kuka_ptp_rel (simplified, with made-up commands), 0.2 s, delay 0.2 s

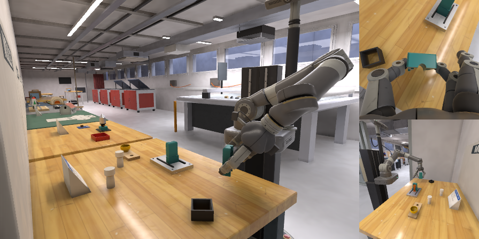R joints -89 59 -79 108 -1 73 152, 512 120 90, 12 -65 -75, -97 -23 5, 46, tips 0 -36 175, 30 99 175, 0 33 177, -30 103 173. Torso joints 691. Base. Camera 1099 422 350, -75 -64 -17, -65 76 -2

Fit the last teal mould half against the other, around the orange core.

PTP_REL {A1 0.58, A2 -2.94, A3 -3.05, A4 1.21, A5 -3.83, A6 1.33, A7 -1.13}
GRIP(31.1)
SET_middle({middle_x 0.0, middle_y 1.0, middle_z 0.0})
SET_torso({t1 -1.1})
